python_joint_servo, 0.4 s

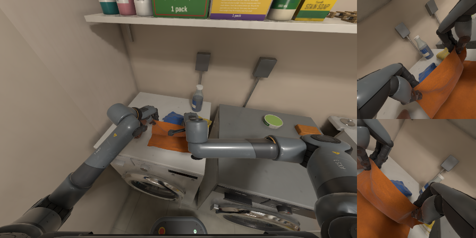R joints 53 52 -76 127 11 -84 94, 531 -46 942, 24 0 -97, 97 -3 24, 0, tips 16 40 123, 24 49 125, 6 49 125, -13 48 121. L joints 14 36 -24 124 29 -66 17, 564 125 949, 20 -12 -97, -85 46 -24, 0, tips 16 -38 124, 24 -52 125, 6 -51 125, -13 -47 121. Torso joints 659. Base. Head 0 46. Camera 131 0 1415, 70 0 -72, 0 -100 0
right.servo_j([0.921, 0.900, -1.328, 2.216, 0.188, -1.461, 1.635])
right.gripper.move(0.000)
right.move_thumb(0.016, 0.040, 0.123)
right.move_index(0.024, 0.049, 0.125)
right.move_middle(0.006, 0.049, 0.125)
right.move_ring(-0.013, 0.048, 0.121)
left.servo_j([0.241, 0.623, -0.412, 2.165, 0.507, -1.156, 0.297])
left.gripper.move(0.000)
left.move_thumb(0.016, -0.038, 0.124)
left.move_index(0.024, -0.052, 0.125)
left.move_middle(0.006, -0.051, 0.125)
left.move_ring(-0.013, -0.047, 0.121)
torso.move(0.659)
base.move(0.000, 0.000, 0.000)
head.move(-0.001, 0.801)

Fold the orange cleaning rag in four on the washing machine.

right.servo_j([0.954, 0.886, -1.274, 2.126, 0.318, -1.404, 1.560])
right.move_thumb(0.020, 0.066, 0.111)
right.move_index(0.023, 0.033, 0.117)
right.move_middle(0.006, 0.040, 0.121)
right.move_ring(-0.013, 0.049, 0.121)
left.servo_j([0.388, 0.601, -0.438, 2.028, 0.570, -1.219, 0.290])
left.move_thumb(0.021, -0.068, 0.111)
left.move_index(0.022, -0.033, 0.116)
left.move_middle(0.006, -0.042, 0.120)
left.move_ring(-0.013, -0.048, 0.121)
